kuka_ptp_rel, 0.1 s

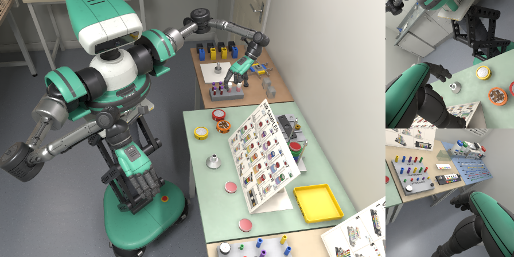R joints 82 57 -52 114 -112 97 -132, 475 -214 408, 0 0 -100, 100 0 0, 96, tips 15 -12 123, 21 106 124, 4 106 125, -13 107 122, -28 104 102. L joints 70 103 -63 100 133 -99 -106, 290 445 309, 12 -3 -99, 29 96 0, 85, tips 15 3 124, 24 -96 126, 6 -97 125, -10 -41 66, -22 -39 59. Torso joints 374. Base. Camera 956 -486 1188, -49 49 -72, 69 72 2

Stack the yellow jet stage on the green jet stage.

L: PTP_REL {A1 -0.52, A2 1.80, A3 -1.56, A4 4.56, A5 0.23, A6 2.89, A7 -0.42}
